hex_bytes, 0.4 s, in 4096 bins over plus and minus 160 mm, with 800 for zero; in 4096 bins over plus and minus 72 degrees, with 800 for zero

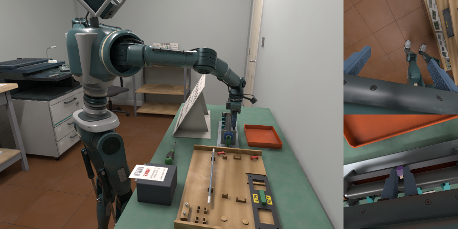R 312 469 1114, 0 100 0, -21 0 -98, 12. L -280 262 1588, 0 100 0, 62 0 -78, 110. Base. Camera 532, 0 35 94, 100 1 0

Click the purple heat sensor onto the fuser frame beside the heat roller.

7FE7FB7E0800800800FF5800800800800800800000800800800
